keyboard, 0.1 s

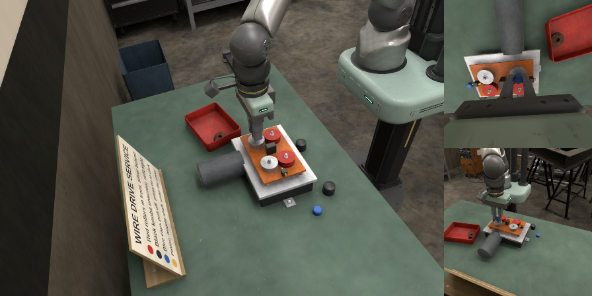R 16 537 570, 0 100 0, -30 0 96, 19. Camera 648, -8 71 70, 99 12 0

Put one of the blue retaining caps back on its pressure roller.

> f2 x19
